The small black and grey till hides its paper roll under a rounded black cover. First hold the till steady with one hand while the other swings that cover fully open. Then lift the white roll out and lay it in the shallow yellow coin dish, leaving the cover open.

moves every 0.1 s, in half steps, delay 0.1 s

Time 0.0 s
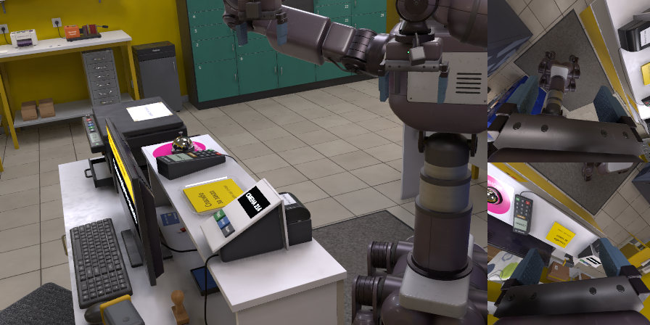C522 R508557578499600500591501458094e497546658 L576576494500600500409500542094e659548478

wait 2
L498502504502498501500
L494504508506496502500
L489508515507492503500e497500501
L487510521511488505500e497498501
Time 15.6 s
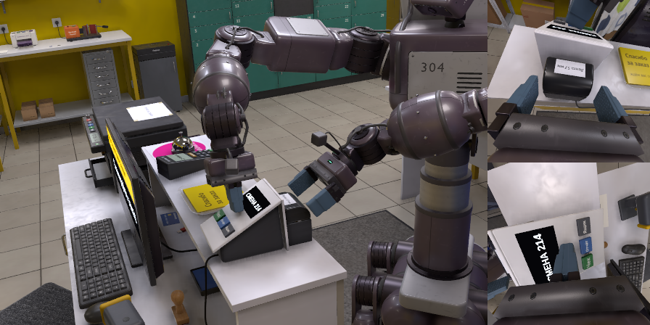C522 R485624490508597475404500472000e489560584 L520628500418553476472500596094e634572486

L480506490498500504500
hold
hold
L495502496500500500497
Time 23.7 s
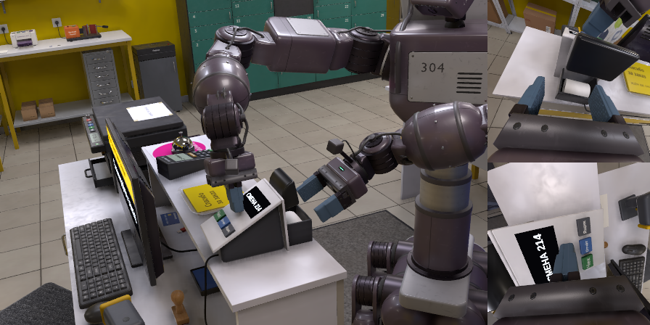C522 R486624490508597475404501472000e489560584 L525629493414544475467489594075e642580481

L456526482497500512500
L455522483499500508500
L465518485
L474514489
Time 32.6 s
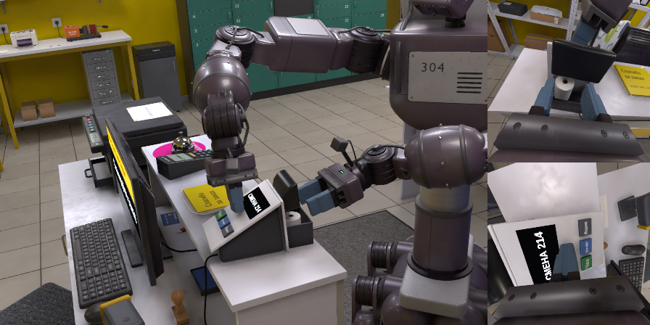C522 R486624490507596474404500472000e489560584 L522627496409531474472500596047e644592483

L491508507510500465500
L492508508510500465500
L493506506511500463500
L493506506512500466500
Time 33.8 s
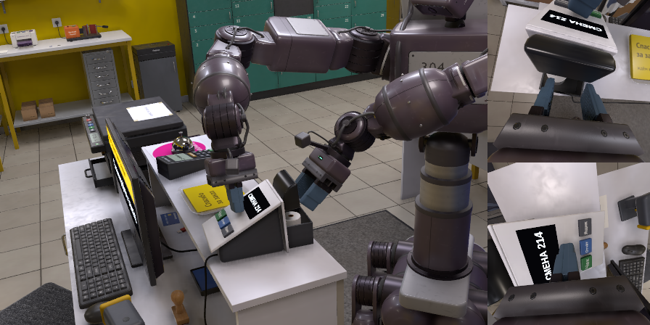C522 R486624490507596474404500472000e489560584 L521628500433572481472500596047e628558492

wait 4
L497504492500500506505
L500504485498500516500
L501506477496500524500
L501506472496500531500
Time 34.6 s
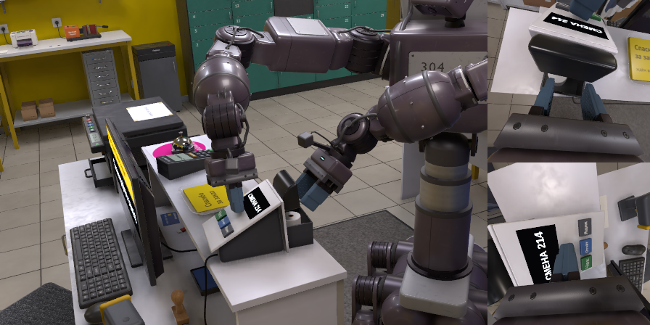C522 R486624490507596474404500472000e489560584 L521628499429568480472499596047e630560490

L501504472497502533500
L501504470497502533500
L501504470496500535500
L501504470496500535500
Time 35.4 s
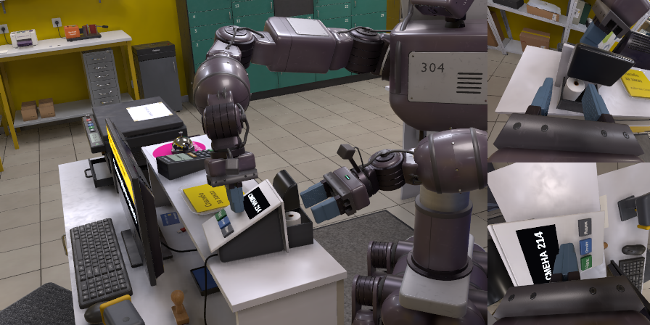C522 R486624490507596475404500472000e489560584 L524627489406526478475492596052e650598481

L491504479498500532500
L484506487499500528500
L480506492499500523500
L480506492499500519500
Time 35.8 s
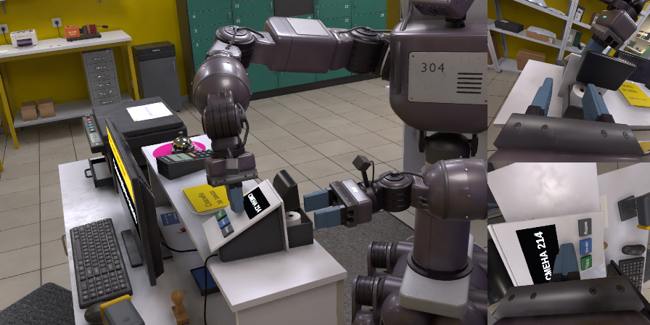C522 R486624490507596475404500472000e489560584 L524627485402505478478488597052e654621489

L482508492499500517500
L485508494501500513500
L491512496
L494512498
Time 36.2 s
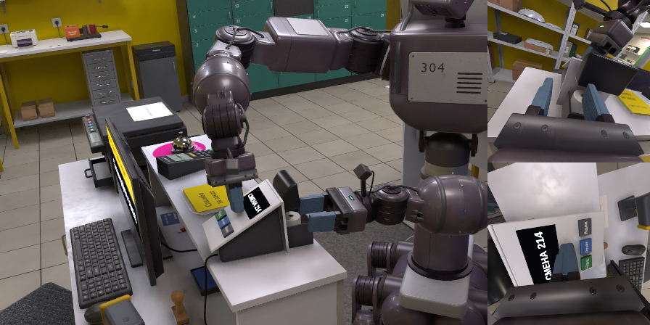C522 R486624490507596475404500472000e489560584 L521628484403492478480486597052e652635500

L495512507
L494508515
L492508518
L493506517
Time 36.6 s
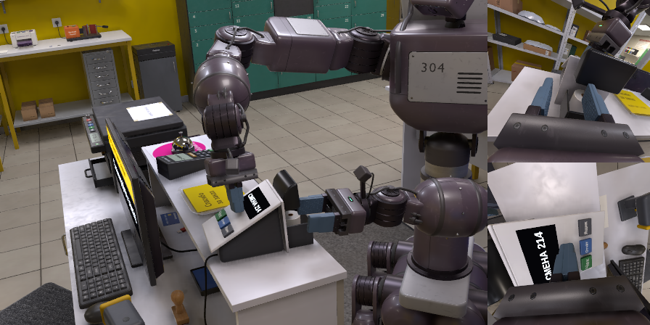C522 R486624490507596474404500472000e489560584 L521629486403491478480486597052e651637503

L496502509
L497496503500500496500
L498496499496500488500e505446450
L498498504495500481500
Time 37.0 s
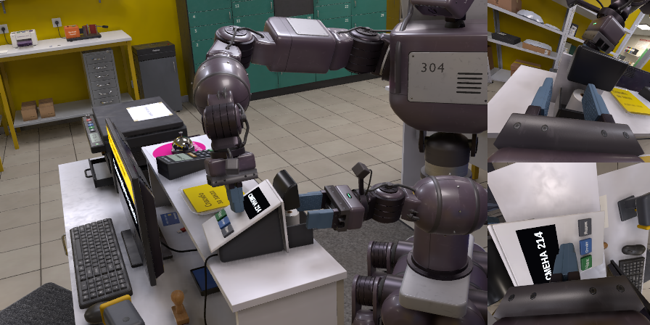C522 R486624490507596474404500472000e489560584 L521628489403492478479486597052e652636501

L503500508491500475500
L504502510491502470495
L503502508493502465500
L500506506498500462500
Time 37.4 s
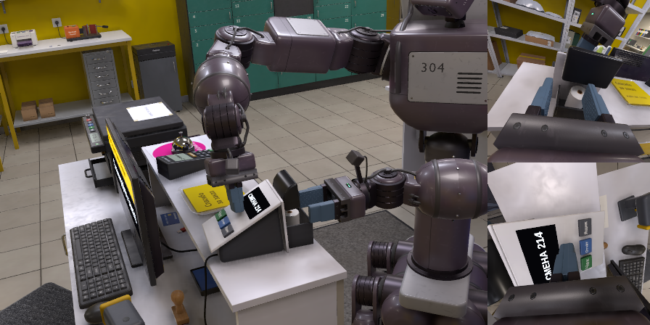C522 R486624490507596474404500472000e489560584 L522627491403507478478495597052e652618488

L495506507502500464500e467374469
L492508508506500464500
L491506507508500464500
L491508507508500464500
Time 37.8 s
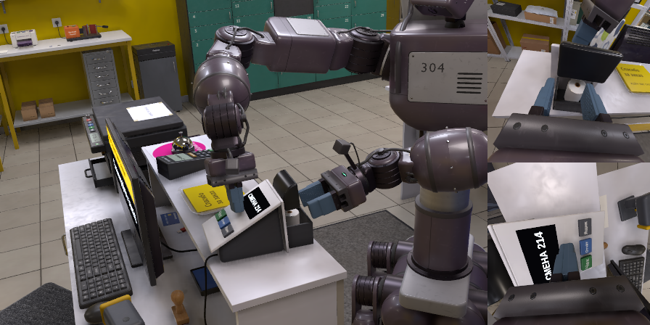C522 R486624490507596474404500472000e489560584 L523627493407531479478500597047e646592481

L491508507508500464500
L492508508510500465500
L494508508510500465500e448388537
L495508507508500464500e443388550
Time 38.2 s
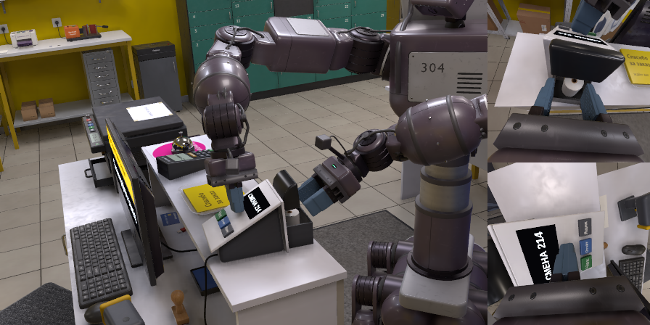C522 R486624490507596474404500472000e489560584 L522628495418554481478500597047e637571484

L493504506507500468500
L494506504506500476500
L496504498505500487500
L496506498
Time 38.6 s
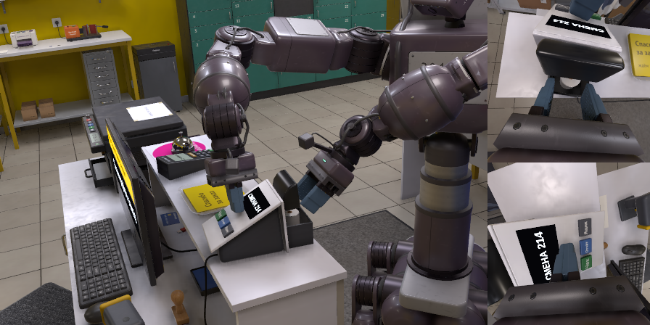C522 R486624490507596474404500473000e489560584 L521628497431570484478501598047e627552493

L495504496
hold
L495506496
L491510496
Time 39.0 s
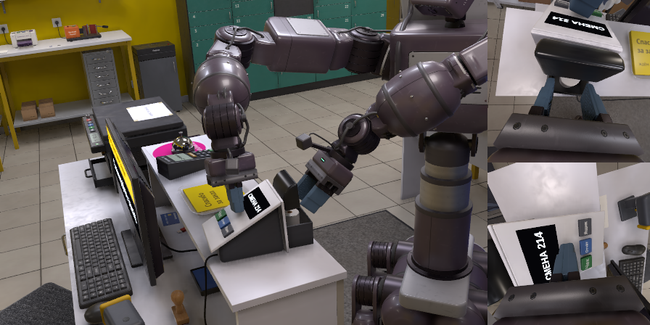C522 R486624490507596474404500472000e489560584 L522628497432572485478500598047e626551494

L484516496
L480520496
R498556504 L476522494
L476524494
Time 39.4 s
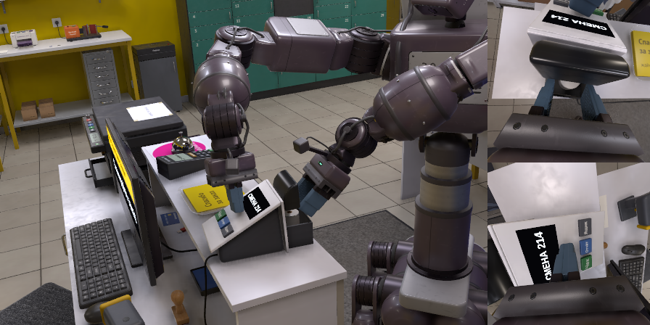C522 R486624490507596474404500472000e489560584 L520630497432572485478500598047e625553495

L476522494
L477526493
L477526493
L482522492e484510513
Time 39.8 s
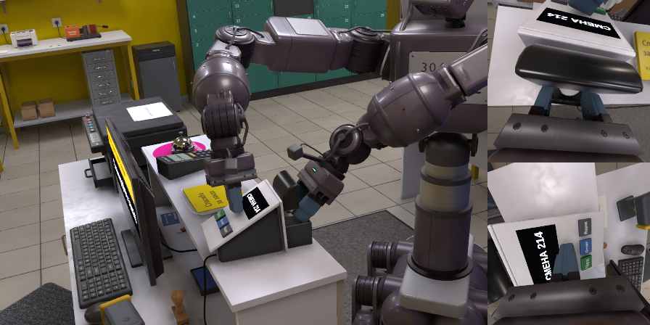C522 R485624490507596474404499473000e489560584 L517633497432572485478500598047e622556496

L480524492501500498496e484510513
hold
L480524492
hold
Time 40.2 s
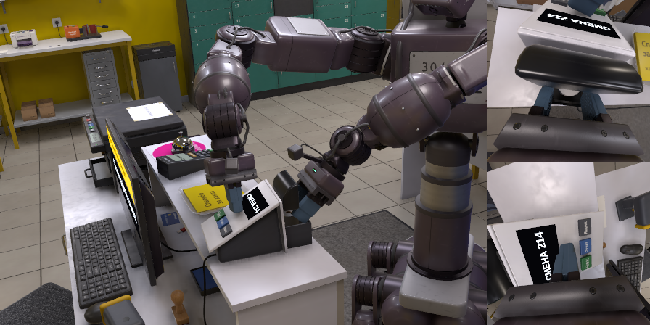C522 R485624490506596474404498473000e489560584 L517633496431571485478500598047e622557497

hold
L481524494502498494496
hold
L488518497502500496496
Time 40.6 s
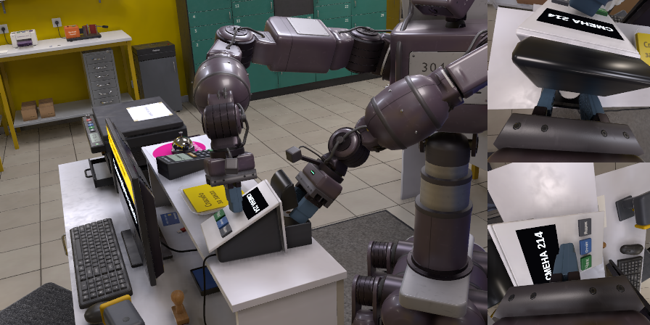C522 R485624490506596474404499473000e489560584 L515635496432571485478500598041e621557497

L499508497501500498500
L502508496501500498496
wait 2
L500508496501498498500
hold
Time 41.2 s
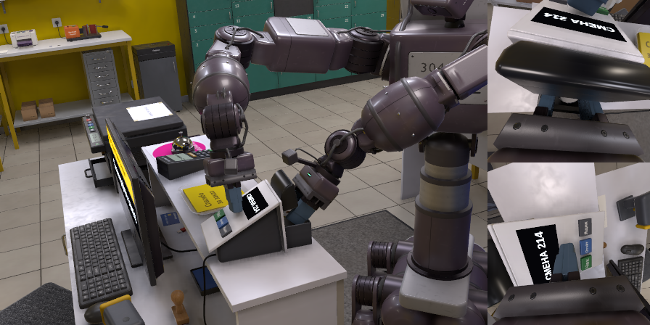C522 R485624490507596474404499473000e489560584 L514635496432572485479500598039e620558498

hold
L502504496499498502500
L503502497500498506500
L508498497497500512500
L510494498498500514500
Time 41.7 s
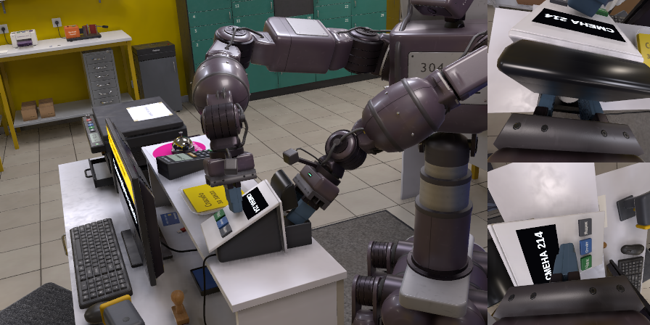C522 R485624490507596474404500473000e489560584 L514635496430570484478500598039e621559498

L510494498498500516500e533530466
L507494499497500518500e535532469
L504496500497500518500
L505496498498500516500
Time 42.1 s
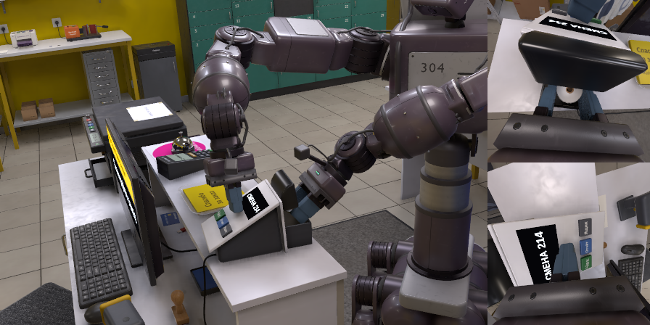C522 R485624490507596475404500473000e489560584 L516633496423561482478500598039e627565491

L505496498498500516500
L503498497498500516500
L503500497498500516500
L502500496497500518500
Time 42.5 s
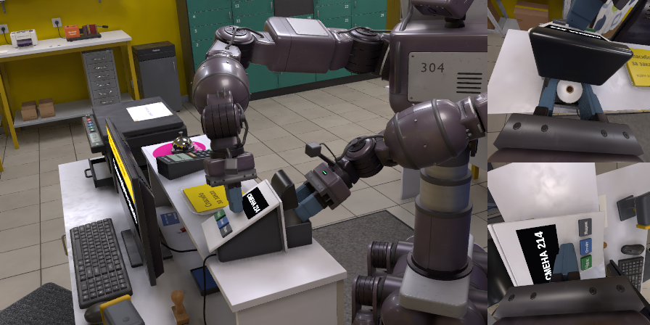C522 R485624490507596475404500472000e489560584 L517632497416550481478500598039e633575486

L502502496497498518500
L503502497498498516500
L503504497498500516500
L503504497498500516500
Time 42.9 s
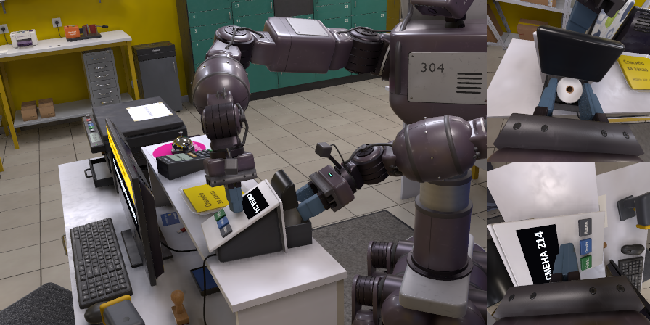C522 R485624490507596475404500472000e489560584 L518631497410539480478500598039e639587484

L502504496498500516500
L503506499498500514500
L503506499496500514500
L503506499496500516500
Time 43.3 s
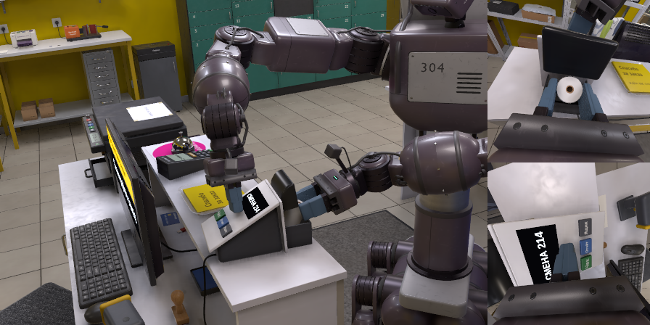C522 R485624490507596475404500472000e489560584 L519630497406526479478500598039e643598484

L503504499498500516500
L503504497498500514500
L501502498496500514500
L501502498496500516500
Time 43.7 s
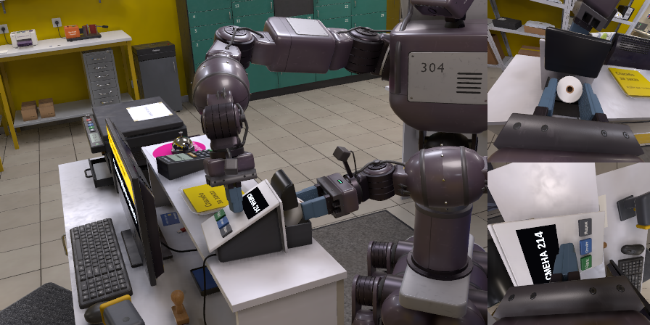C522 R485624490507596475404500472000e489560584 L520630497403514478478500597039e647610487

L501500498498500516500
L503500497498500516500e516548520
L505496498498502516500
L509494499496502516500
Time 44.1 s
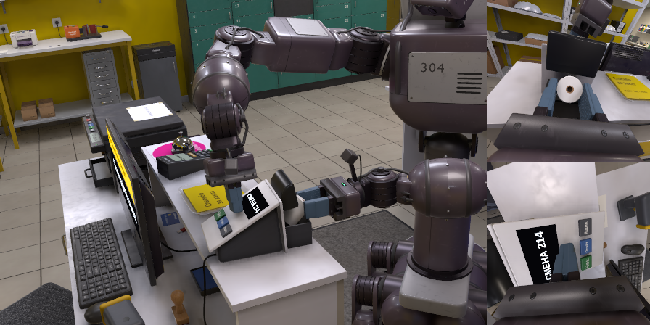C522 R485624490507596475404500472000e489560584 L521629497403502478478500597039e650621491

L513490499498500510500
L515488500
L515486500499500502500
L515488500
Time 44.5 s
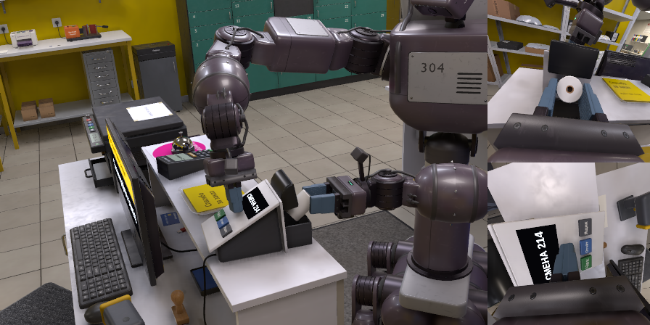C522 R485624490507596475404500472000e489560584 L524626498403494478478500598039e654626492

L518490499
L520492500
L519490497
L516486494
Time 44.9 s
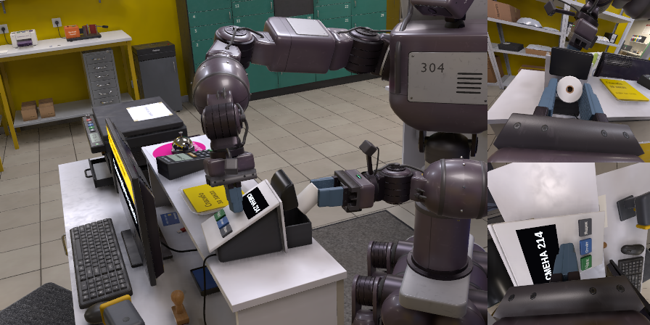C522 R485624490507596475404500472000e489560584 L529623499403493478478500598039e658625490

L508490492
hold
hold
R503542503 L496502505502500501500e496496498
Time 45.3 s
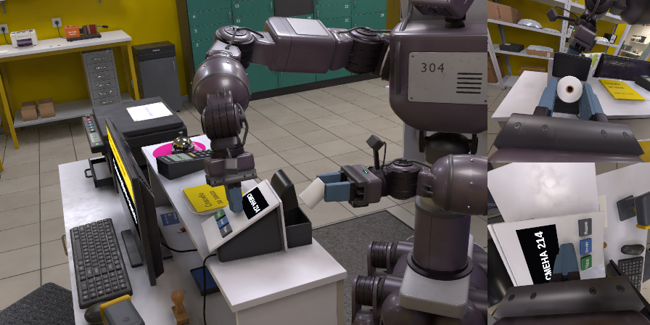C522 R485624490507596475404500472000e489560584 L532621498403493478478500598039e660623488

R503524503 L496500514502502501500
R503500508501496498500 L498494525499504502500
R505476513501490498540 L500492532499504502500
R505460524497480497540 L500490537498504504500
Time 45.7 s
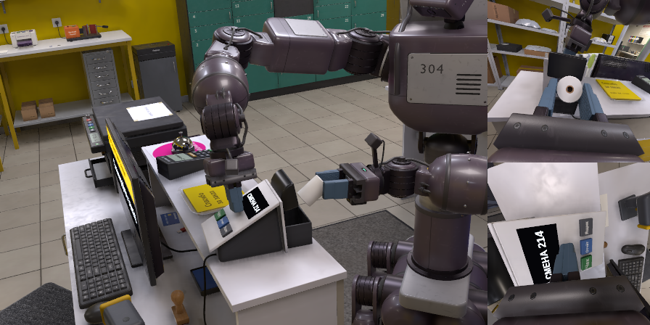C522 R485624491508597476405501470000e489560585 L531620502402492480480500598039e660622488

R509460532497470497540 L500490537500504504500
R506476537497464497540 L496494535500506504500
R507486535497462497540 L493494534500506504500
R507490535498464495540 L491494533498506504500e485504509
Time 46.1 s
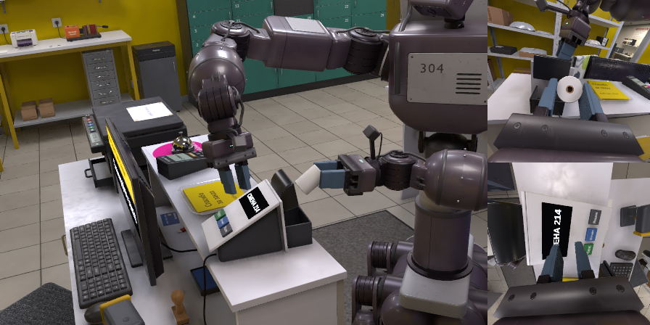C522 R487616497515596476413501450031e487557592 L531618509402489484483500599039e659624489

R508490538498464495534 L488492534498506504500e483502510
R509488536498464495500 L483494532500508504500e482506512
R509490536500464496500 L481496529500508506500
R509492536500464496500 L480494528500508506500
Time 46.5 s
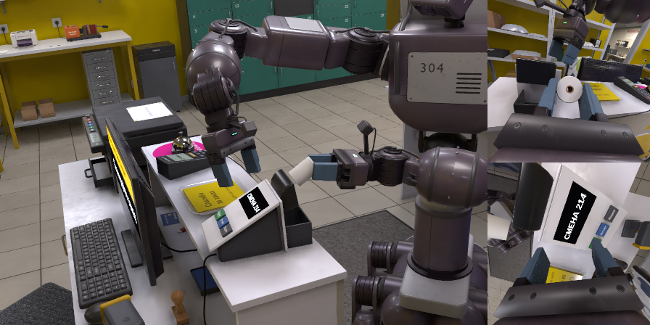C522 R489613505524595480429503429072e486557598 L528616516402486489488500599039e655625491

R509494536497464497500 L478494526500508504500
R511498535497464497500 L477494525500506504500
R513500536498464495500 L474494522500506504500
R515504532498464495500 L472496516500504504500e473504517
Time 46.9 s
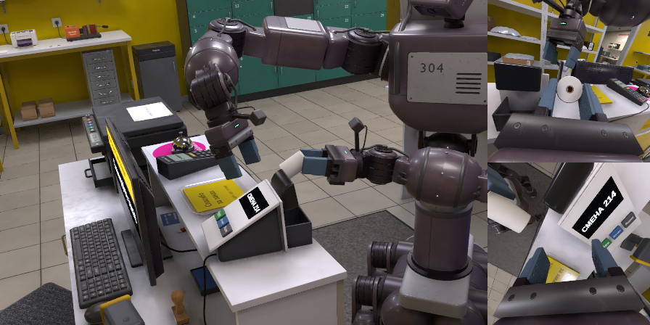C522 R491611513530594485450502413072e485557604 L523614522402482493493500600039e651627495

R517506533500464496500 L470498514499504502500e474500515
R517508531499464497500 L469498511499504502500e473502517
R519512532497464497500 L471498507
R519516532498464495500e499500513 L470498505499502502500
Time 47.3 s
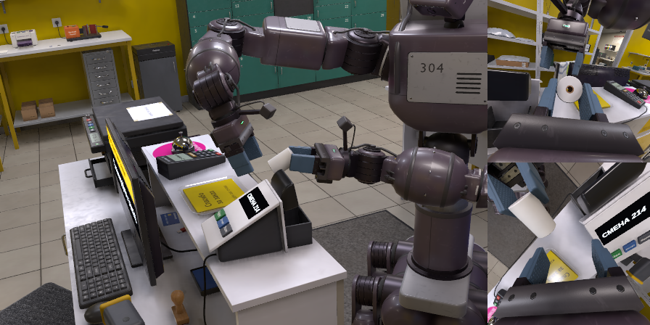C522 R495612519536593493475502403072e484557607 L517613524402481497497500600039e645628499

R520516530498466495500 L470498505499502502500
R518512525499470497500 L474498504
R513510521499476497500 L481500503502502501500
R506506511 L489500500
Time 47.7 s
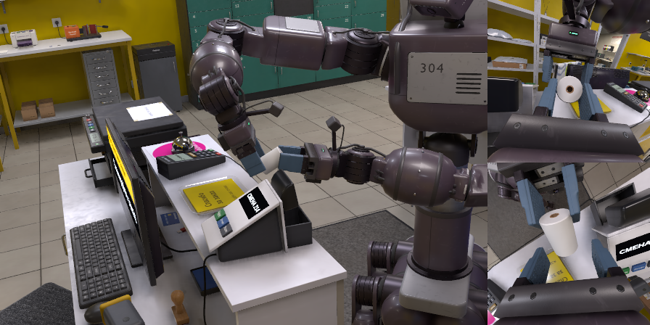C522 R499615525539592500498501400072e484558609 L511612525402480498498500600039e640629503

R503504503501496498500 L496502500
hold
hold
hold
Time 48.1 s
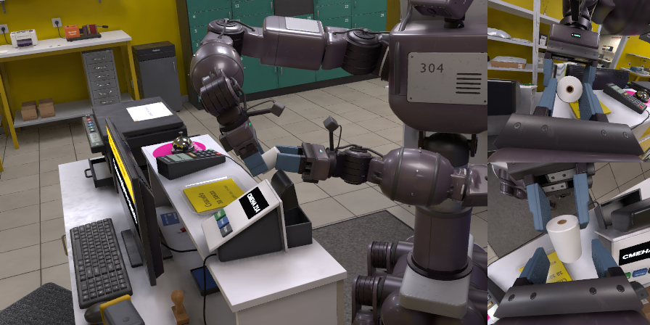C522 R499616526540592502502501400072e484558610 L510612526402480498498500600039e639629504

hold
L502500501
L504498502
L504496502
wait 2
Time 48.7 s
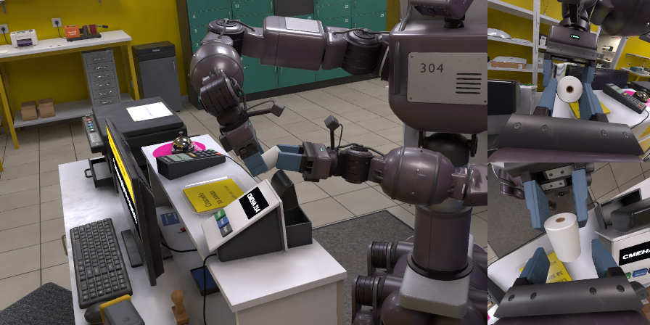C522 R499616526540592502502501400072e484558610 L511612526402479498498500600039e639629503

R500502500500500500497
R504506502
R508510501
R510512502
R508512501500500500497
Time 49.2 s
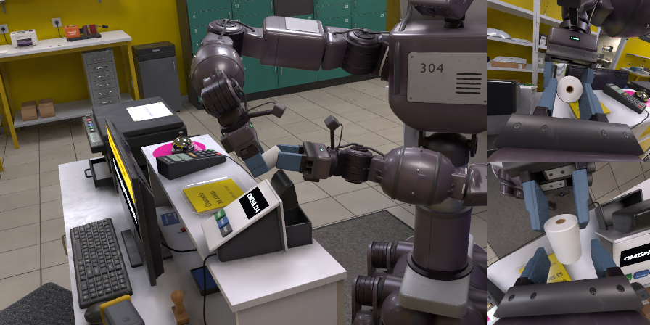C522 R500617526540592502502501400069e484558610 L511612526402480498498500600039e639628503

hold
R502502501500500500497
hold
R500500500500500500497
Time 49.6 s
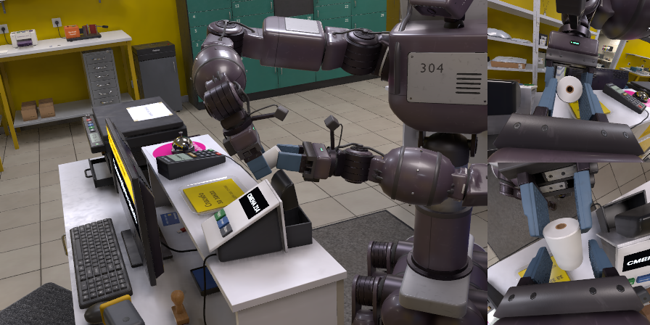C522 R501618526540592502502501400063e484559610 L511612526402480498498500600039e639628503

hold
R500500500500500500497
hold
R500500500500500500497
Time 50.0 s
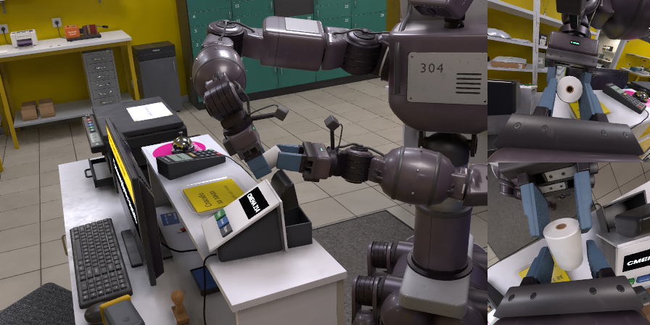C522 R501618526540592502502501400057e484559610 L511612526402480498498500600039e639628503

hold
R500500500500500500497
hold
R500500500500500500497
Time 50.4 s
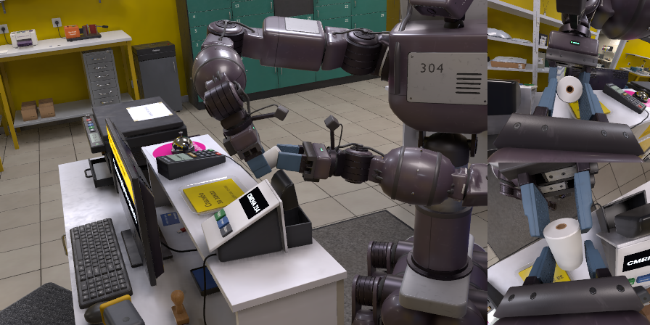C522 R501618526540592502502501400051e484559610 L511612526402480498498500600039e639628503

hold
R500500500500500500497
hold
R500500500500500500497
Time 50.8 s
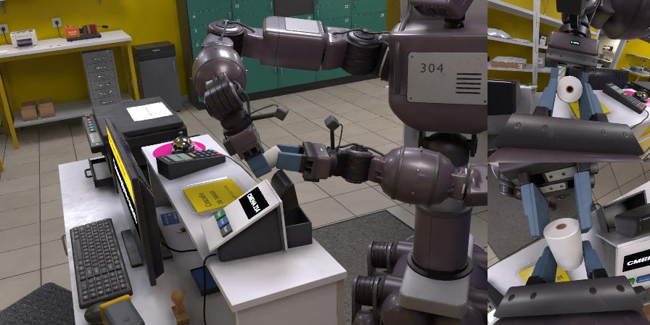C522 R501618526540592502502501400045e484559610 L511612526402480498498500600039e639629503

hold
R500500500500500500497 L500500500
hold
R500500500500500500497
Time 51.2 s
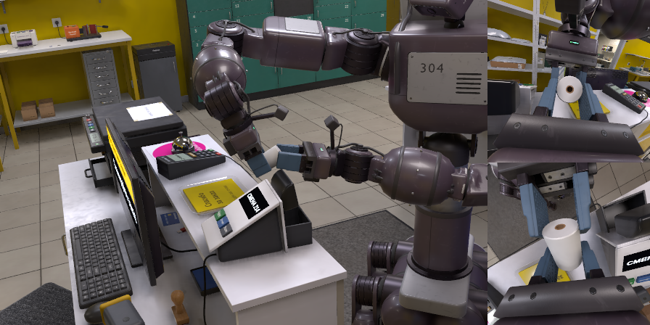C522 R501618526540592502502501400039e484559610 L511612526402479498498499600039e639629503

hold
hold
hold
L500500500500500500527
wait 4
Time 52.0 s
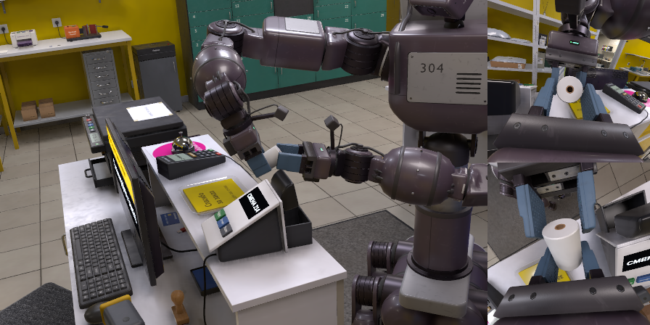C522 R501618526540592502502501400039e484559610 L511612526402480498499500600054e639629503

hold
R492500499 L508502501
R478498500 L522504500
R462502504500500504500 L537508500
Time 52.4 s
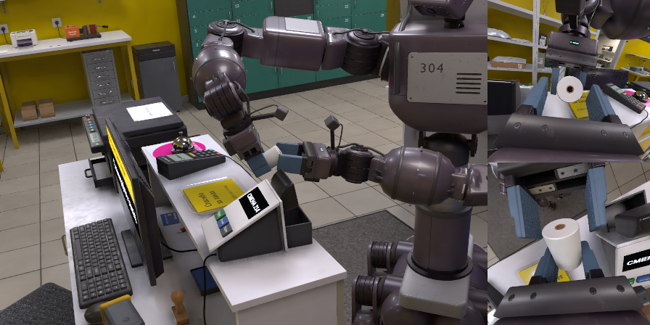C522 R501618526540592502502501400039e484559610 L511612526402479498498500600066e639629503

R443506513500500511500 L548510498e542504476
R432516528499500519500 L556508500e547504474
R430524544499500530500 L560504497
R430530553498500536500 L563500494
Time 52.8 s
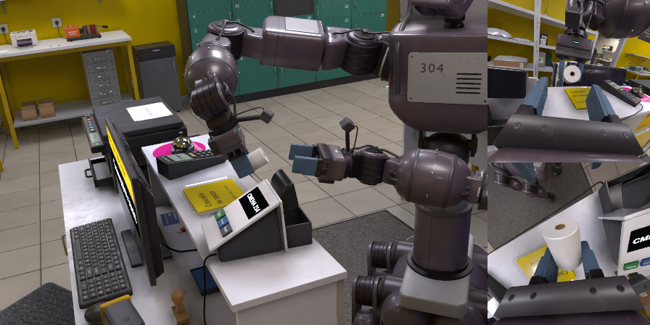C522 R490620529533594501502501400039e484559612 L521614526402480498498500600066e648630499

R429530555497498538500 L565496490
R429532555497498538500 L566494488e560492471
R429532555499500539500 L566492488
R439536548499500534500 L566490488
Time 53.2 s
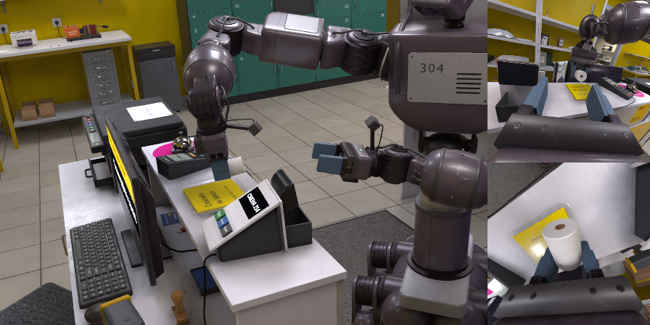C522 R475626541507600500502500400039e484557622 L534613524402480498498499600066e660630493

R452544537498500525500 L566490488
R471546523499500517500 L560490486
R487540510e500504496 L548494488e547490485
R499528502 L533496494e531490489
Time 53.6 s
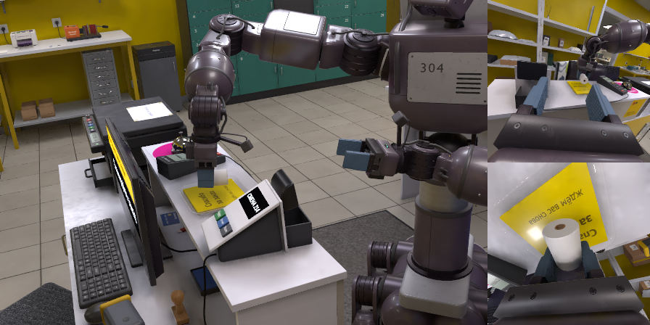C522 R465634549487599500502500400039e484558628 L548611521402480498498499600066e673629489

L514498497e513496495
Le503500499
hold
hold
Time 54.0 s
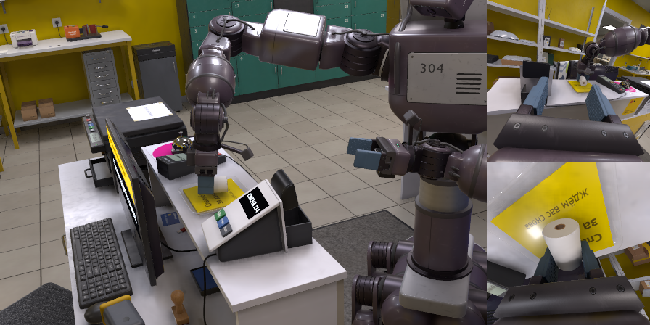C522 R464638549486599500502500400039e484558627 L552611521402480498499499600066e677628487

hold
hold
R500504500 L500500500
R500508500
R500508500
